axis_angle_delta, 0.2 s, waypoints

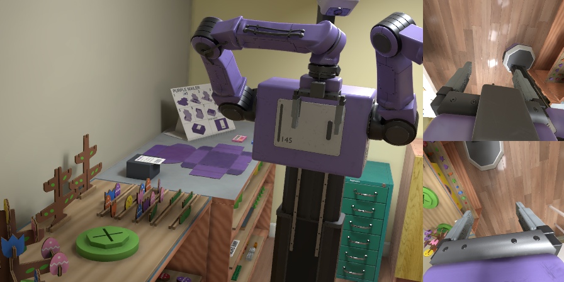R 353 58 1259, 0 0 -100, 0 100 0, 94. L 332 483 1150, 0 0 -100, 0 -100 0, 94. Base. Camera 1619 265 1560, -90 -34 -27, -37 93 6

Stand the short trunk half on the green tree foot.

right position: 0.1 0.1 0.0; rotation: -0.30 0.91 -0.29 0.1
left position: 0.1 0.0 0.0; rotation: -0.06 0.90 0.43 0.1
base: 5.4 0.0 0.1
